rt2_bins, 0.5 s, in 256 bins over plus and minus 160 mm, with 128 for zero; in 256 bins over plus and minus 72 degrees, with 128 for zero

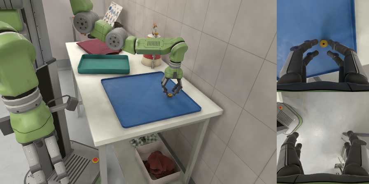R 426 -458 229, 14 1 -99, 74 -66 10, 126, tips 18 -74 147, 18 74 147, -18 74 147, -18 -74 147. L 577 255 45, 0 0 -100, 94 33 0, 24, tips 18 20 147, 18 -20 147, -18 -20 147, -18 20 147. Base. Camera 688 -668 602, -26 80 -53, 94 34 6

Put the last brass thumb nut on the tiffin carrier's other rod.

0 128 128 128 128 128 128 0 128 128 128 128 128 128 128 128 128 128 128 128 129 131 117 128 128 128 233 128 125 128 128 131 128 128 131 128 128 125 128 128 128 128
